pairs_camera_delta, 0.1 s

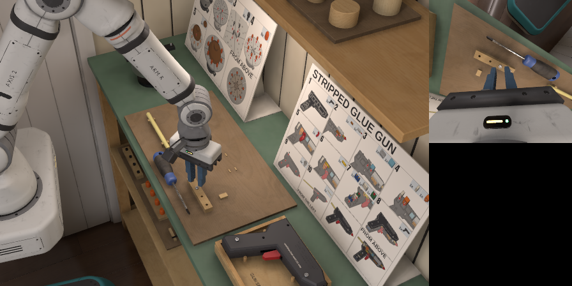R -42 83 1323, 0 72 69, -85 -36 38, 18. Base. Camera 1035, 0 -72 -69

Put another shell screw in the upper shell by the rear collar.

position x=+0 y=+8 z=+8
